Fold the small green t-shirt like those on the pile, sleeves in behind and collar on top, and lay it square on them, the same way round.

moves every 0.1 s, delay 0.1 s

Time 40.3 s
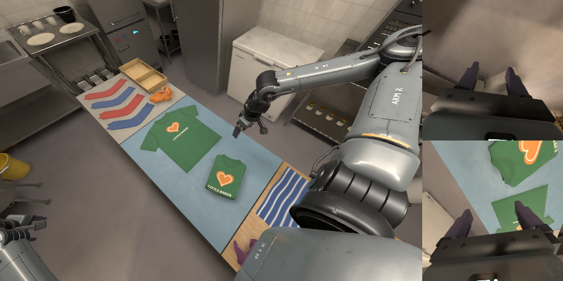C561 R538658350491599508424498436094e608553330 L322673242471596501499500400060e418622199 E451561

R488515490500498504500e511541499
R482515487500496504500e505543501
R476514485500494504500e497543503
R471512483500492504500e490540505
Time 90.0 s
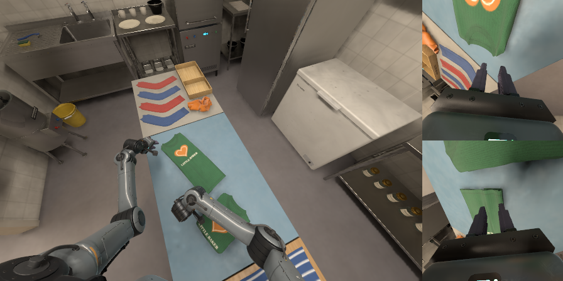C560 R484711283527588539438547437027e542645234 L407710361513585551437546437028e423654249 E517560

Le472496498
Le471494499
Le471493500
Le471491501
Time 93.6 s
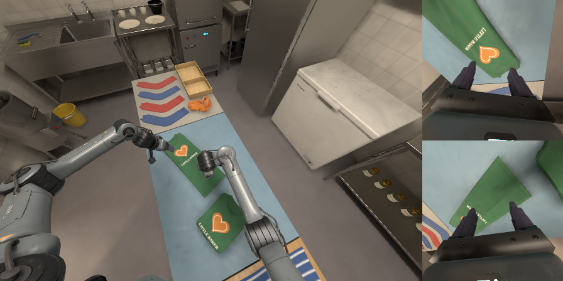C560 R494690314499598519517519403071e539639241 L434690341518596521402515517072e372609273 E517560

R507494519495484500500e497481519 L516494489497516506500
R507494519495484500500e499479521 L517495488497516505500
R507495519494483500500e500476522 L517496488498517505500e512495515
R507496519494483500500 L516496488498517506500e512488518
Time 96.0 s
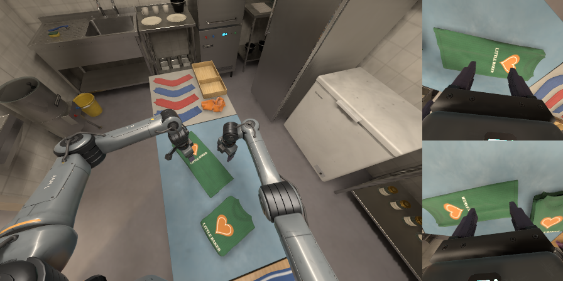C560 R518686332495600496562500421071e546612263 L467686332505600504438500579072e400603298 E517560

R510500498 L511500501501502500500 B500500511
R507500498500501500500 L507500501 B500500507
L503500500500501500500 B500500504
hold
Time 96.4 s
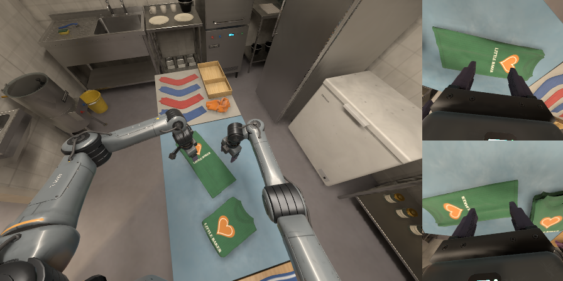C560 R522686331495600496560500420071e549613263 L471686332505600504440500580072e404603299 E517560

hold
R500500500
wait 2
B500500502
B500500512
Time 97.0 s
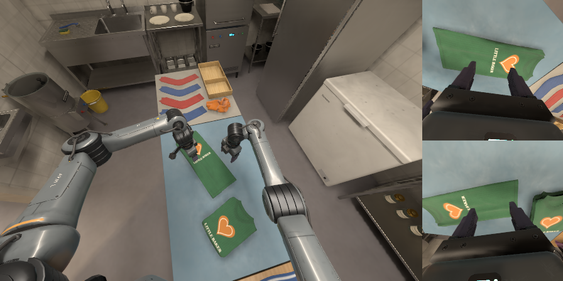C560 R522686331494600496560500420071e549613263 L471686332505600504440500580072e404603299 E517560

B500500527
B500500543
B500500555
B500500563
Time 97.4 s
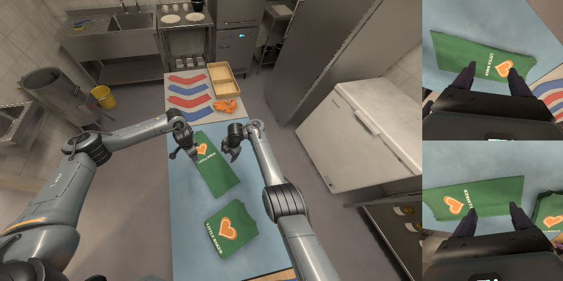C560 R522686331494600496560500420071e549613263 L471686332505600504440500580072e404603299 E517560

B500500566
B500500566
B500500563
B500500556
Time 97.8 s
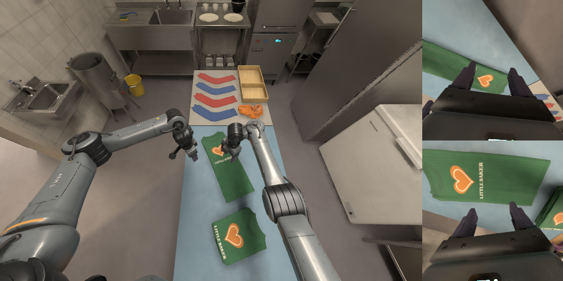C560 R522686331495600496560500420071e549613263 L471686332505600504440500580072e404603299 E517560

B500500544
B500500530
B500500515
hold
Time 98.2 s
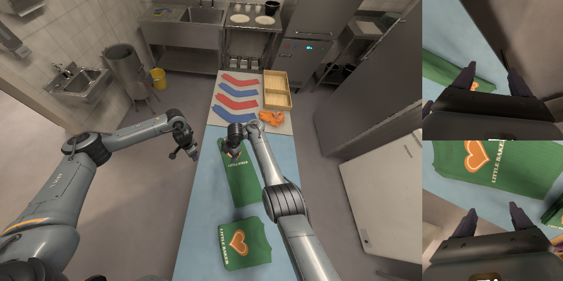C560 R522686331495600496560500420071e548613263 L471686332505600504440500580072e403603298 E517560

hold
hold
hold
hold
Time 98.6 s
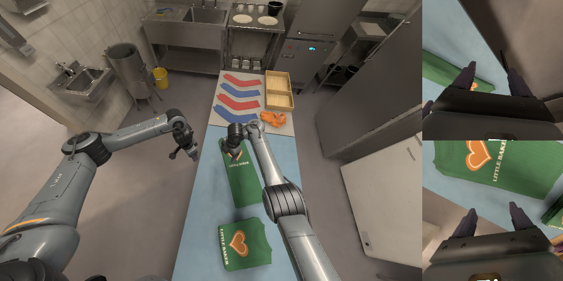C560 R522686331495600496560500420071e549613263 L471686332505600504440500580072e404603299 E517560

R500502500 L500502500
R500508500e500508500 L500508500e500508500
R500516500e500516500 L500516500e500516500
R500522499e500521500 L500522499e500521500
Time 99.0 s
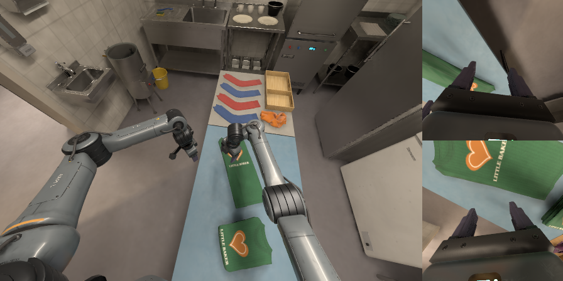C560 R522686331494600496560500420071e549614263 L471686333505600504440500580072e404604299 E517560

R500525500e500522499 L500525500e500523499
R500523501e500521499 L500523500e500522499
R500519500e500519500 L500519500e500519500
R500518500e500519500 L500518501e500518500
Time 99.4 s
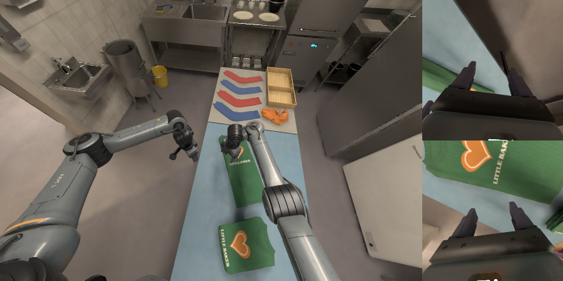C560 R522688331495600496560500420071e549614262 L471688332505600504440500580072e404604298 E517560

R500519500e500519500 L500519500e500518500
R500519500e500519500 L500519500e500519500
R500519500e500519500 L500519500e500519500
R500517501e500518500 L500517500e500518500
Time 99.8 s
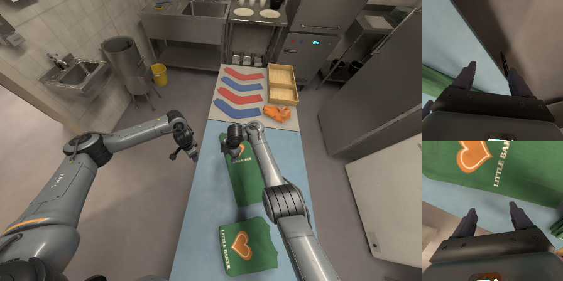C560 R522688331495600496560500420071e549614262 L471688332505600504440500580072e404604298 E517560

R500517500e500518500 L500517500e500518500
R500517500e500518500 L500518500e500518500
R500514500e500517501 L500515500e499517501
R500508500e500511502 L500507500e499511501
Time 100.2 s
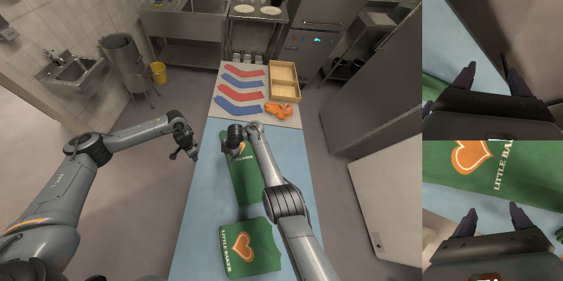C560 R522688331494600496560500420071e549614262 L471688332505600504440500580072e404604298 E517560

Re500504501
hold
hold
hold
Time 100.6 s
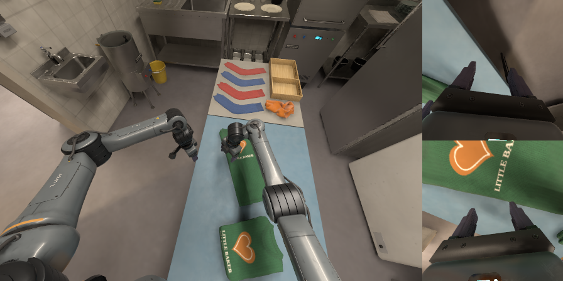C560 R522686331494600496560500420071e549613263 L471686333505600504440500580072e404603299 E517560

R502501500 L503501499
R512502501500503500500 L517502498500503500500e513495506
R523503501500507500500 L531504496500507500500e525489512
R529504501500508500500 L538504496500508500500e532487513
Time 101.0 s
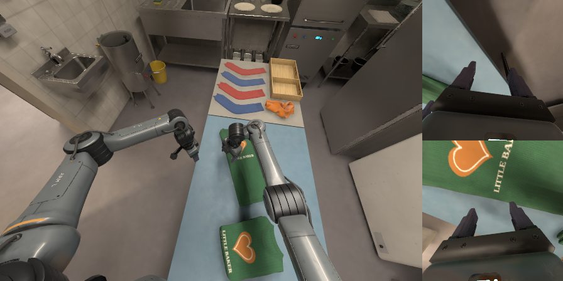C560 R524686331494600496558500419071e550614263 L474687332505600504442500581072e406603300 E517560

R528505501500508500500 L538504496500508500500e534486512
R527504501500508500500 L537503496500508500500e535486510
R527504501500508500500 L536503496500508500500e536490507
R528504502500508500500 L537504495500508500500
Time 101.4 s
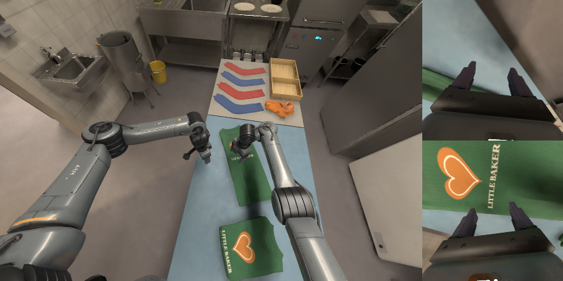C560 R536688331494600496548500412071e557615261 L491688330506600503453500588072e421597305 E517560

R527504502500508500500 L538504495500508499500
R527504501500508500500 L538504495500508499500
R527504501500508500500 L537504495500507500500
R527504502500507500500 L537504495500507500500
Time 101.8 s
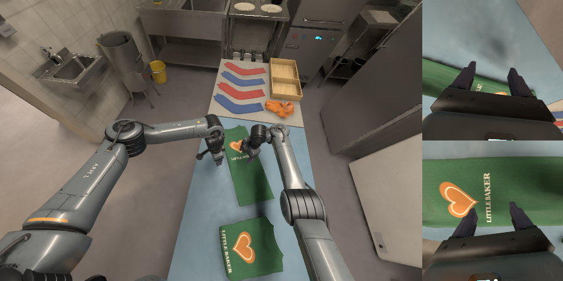C560 R547690332493600497538500407071e563616260 L505690328507600503463500593072e437597305 E517560

R528504502500507500500 L537504495500508500500
R527504501500508500500 L537504496500508500500
R525504501501508499500 L534504496500507500500
R515503500 L521502497501504500500
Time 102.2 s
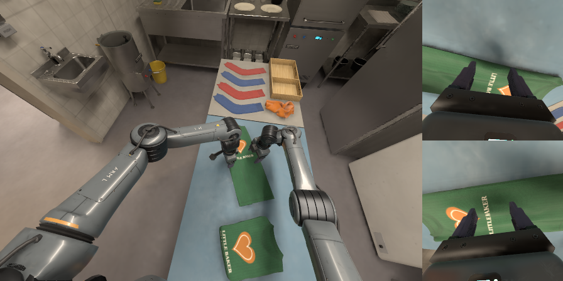C560 R560692333493600497525499403071e569615259 L524692326507600501475500597072e455597302 E517560

R505502500500501500500
L498500501500500500500
hold
hold
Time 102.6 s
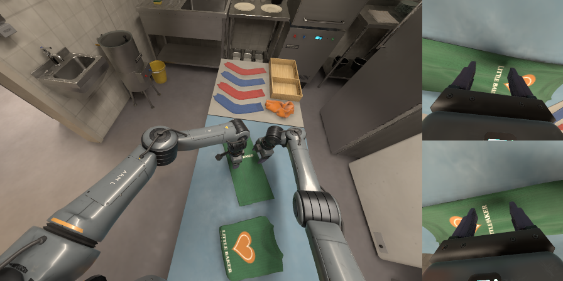C560 R564692333493600498521500402071e571615259 L529692325506600501479500598072e461598300 E517560

R500500499
hold
R500503500 L500503500
R501508500 L500509500
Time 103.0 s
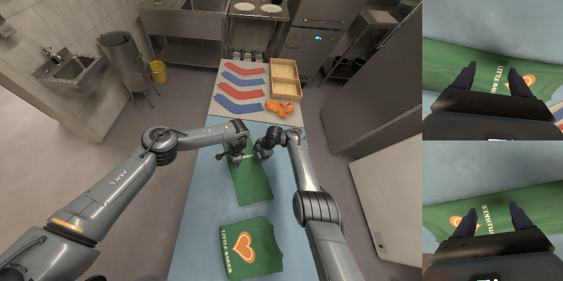C560 R564692333493600498521500402071e571615258 L529692325507600501479500598072e461598300 E517560

R501512500500500499500 L500512500
R501513500 L500513500500500501500
R501512501 L500512500
R502512501501500499500 L500512500
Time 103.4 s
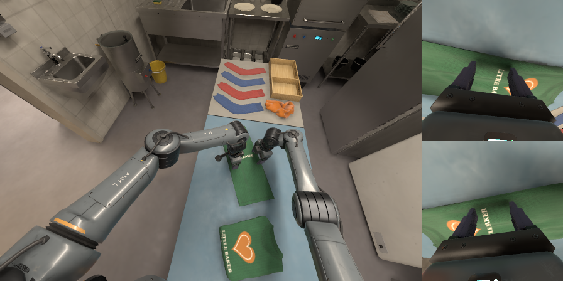C560 R565696333494600498521499402071e570616258 L529696325506600501479500598072e463600298 E517560

R501509500 L499510500
R500504500 L499505500500501501500
hold
hold
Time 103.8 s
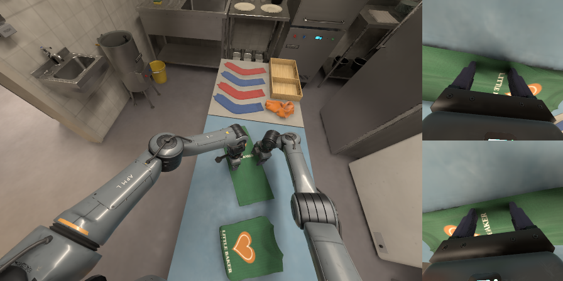C560 R565701333495600499521500402071e570617258 L529701325506600501479500598072e465602297 E517560

hold
hold
R500502500 L500501500
R500503500
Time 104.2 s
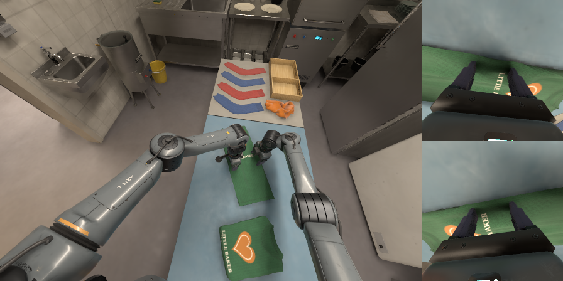C560 R565701333495600499521500402071e570617258 L529701325505600501480500598072e465602296 E517560

R499504500 L500502500
R499504499 L500502500
R500504500 L500502500
R501504500 L500502500
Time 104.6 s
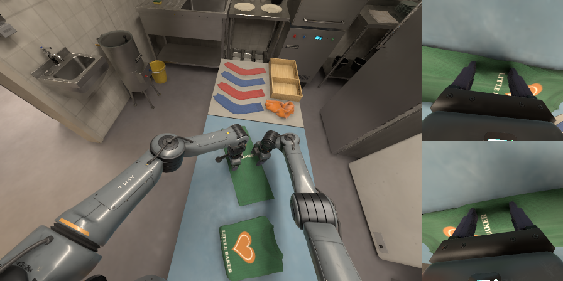C560 R565702333495600499521500402071e570617258 L529701326505600501480500598072e466602296 E517560

R500504500 L500502500
R500504499 L500502499
L501503499
R500504499 L500503500
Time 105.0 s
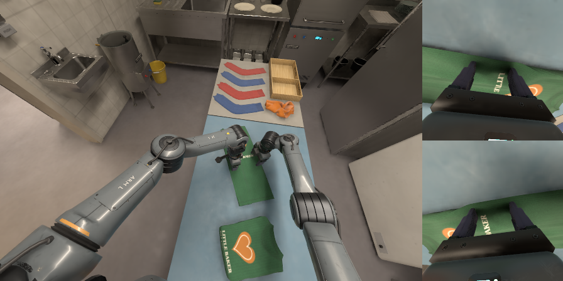C560 R565703333495600499521500402071e569617258 L529702326505600501480500598072e466603296 E517560

hold
L500502499
hold
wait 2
R499503499500501500497 L500502499500500500497
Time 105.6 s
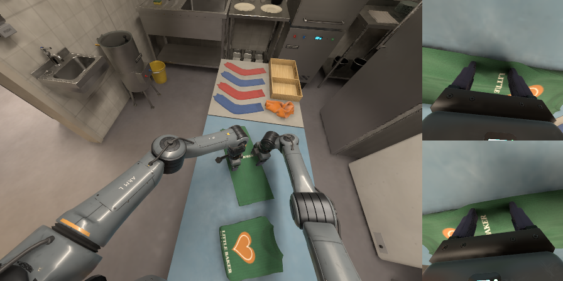C560 R565703333495600499521500402071e569617258 L529703326505600501480500598071e466603295 E517560

hold
hold
L500503499
R500504498500500500497
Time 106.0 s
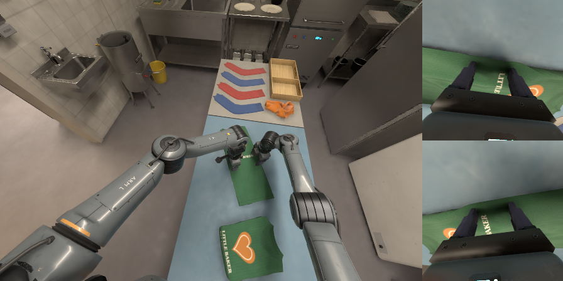C560 R565703334495600499521500402069e569617258 L529703326505600501480500598071e466603295 E517560

L500503499500499499497
R500503498500500500497
L499503499500500500497
R500504497499500500497
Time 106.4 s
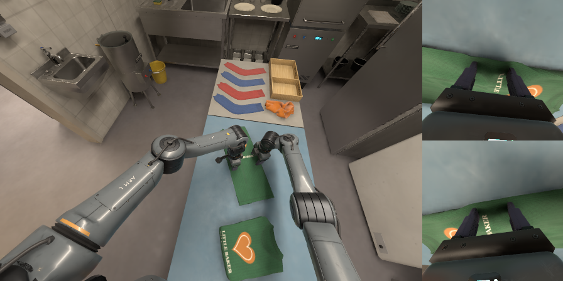C560 R565703334495600499521500402064e569617258 L530703326506600501479500598064e466603295 E517560

L499503499501500500497
R499504498500500500497
L499504499500500500497
R500503497500500501497
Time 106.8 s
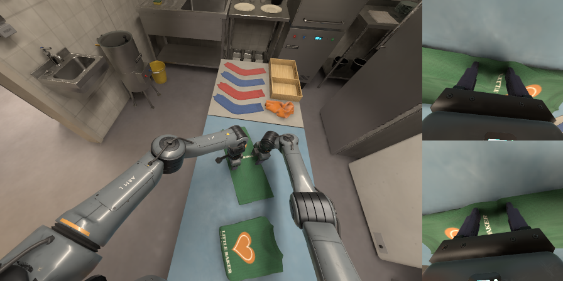C560 R565703334495600499521500402058e569616258 L530703326505600501479500598058e466603296 E517560

L499503499500500500497
R499504498500500500497
R499504498 L499503499500500500497
R499504498499500500497
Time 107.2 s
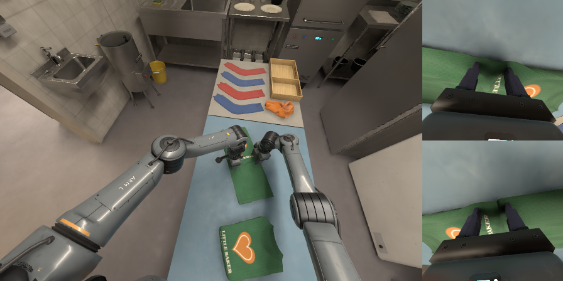C560 R565703334495600499521500402053e569617258 L530703326505600501479500598056e466603295 E517560

L499504499500500500497
R499504498500500500497
L499503498501500500497
R500504497500500500497
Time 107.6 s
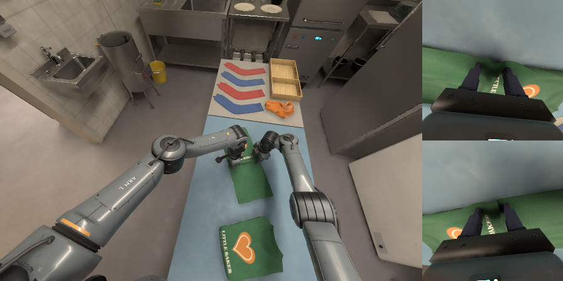C560 R565703334495600499521500402048e569616258 L530703326505600501480500598048e466603295 E517560

L499503499500500500497
R500505497500500500497
L499504499500500500497
R499505497499500500497
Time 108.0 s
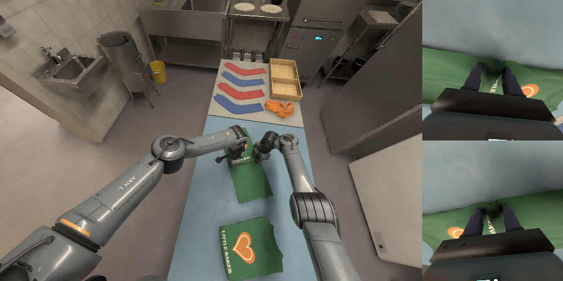C560 R565703334495600499521500402043e569617258 L530703326506600501480500598043e466603295 E517560

L499503498500499500497
R499504497500500501497
L498504498500500500497
R500505497500500500497
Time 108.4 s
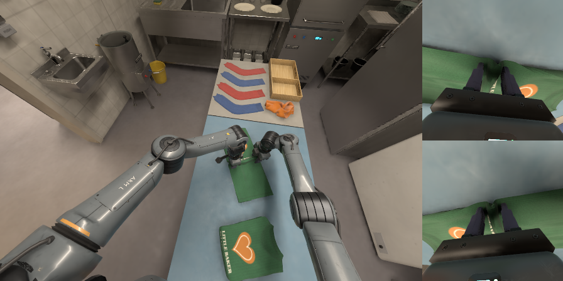C560 R565703334495600499521500402038e569616258 L530703326506600501479500598038e466603295 E517560

L499503499500500500497
R499505497499500500497
L499504499500500501497
R499504497500500500497
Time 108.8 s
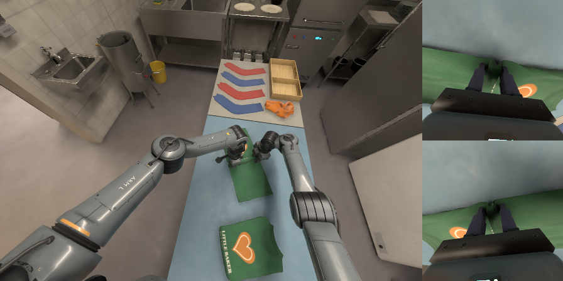C560 R565703334495600499521500402033e569616258 L530703326505600501479500598033e466603295 E517560

L498503498500500500497
R499505497500500500497
L499504499501500500497
R499504497499500501497
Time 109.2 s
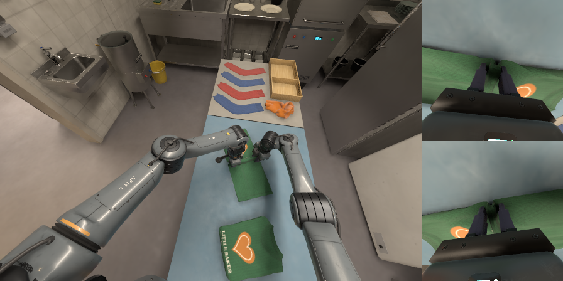C560 R565703334495600499521500402028e569617258 L530703326505600501479500598028e466603295 E517560

L499504498500500500497
R499505497500500500497
L498503498500500500497
R500505496499500500497
